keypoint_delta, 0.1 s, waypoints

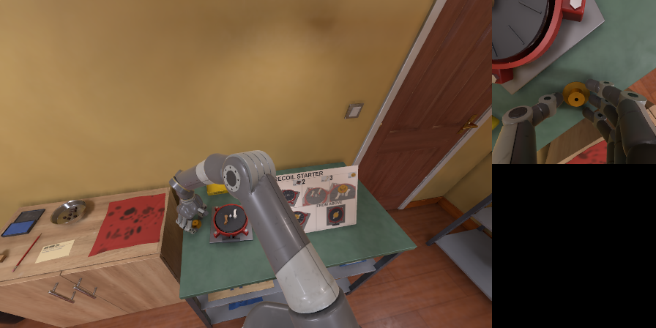R -247 824 506, 0 100 0, -57 0 -82, 46, tips 0 -32 176, 30 28 177, 0 37 178, -30 28 177. Base. Camera 851, 0 66 75, 100 0 0

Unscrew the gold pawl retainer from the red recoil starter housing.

R500495500497500496502500504t500497500i500503500m500496500r500504500 B500500500
